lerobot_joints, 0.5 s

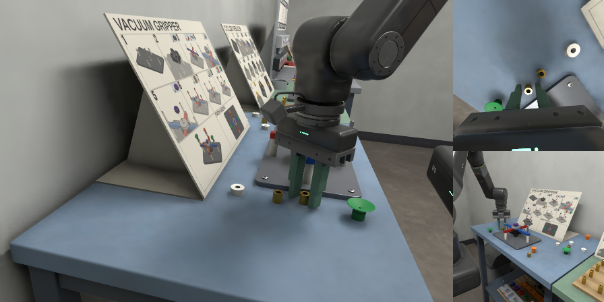R joints -41 43 99 0 37 -17, 436 236 16, 0 0 -100, 84 -54 0, 28. Torso joints 469. Camera 426 703 257, 27 -89 -36, -95 -31 5
{"j1.pos": -40.5, "j2.pos": 43.4, "j3.pos": 99.3, "j4.pos": 0.0, "j5.pos": 37.3, "j6.pos": -16.5, "grip.pos": 26, "t1.pos": 468.9}

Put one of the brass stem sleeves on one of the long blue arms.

{"j1.pos": -40.5, "j2.pos": 43.3, "j3.pos": 99.3, "j4.pos": 0.0, "j5.pos": 37.4, "j6.pos": -16.5, "grip.pos": 7, "t1.pos": 468.9}
